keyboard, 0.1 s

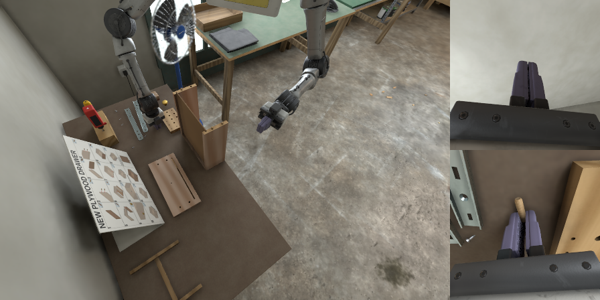R -328 908 715, 0 100 0, 73 0 68, 6. L 160 580 464, -66 0 -76, 76 0 -66, 0. Base. Camera 1700, 4 85 53, 100 -5 0

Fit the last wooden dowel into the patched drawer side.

R> a1 r7 x6 L> z5
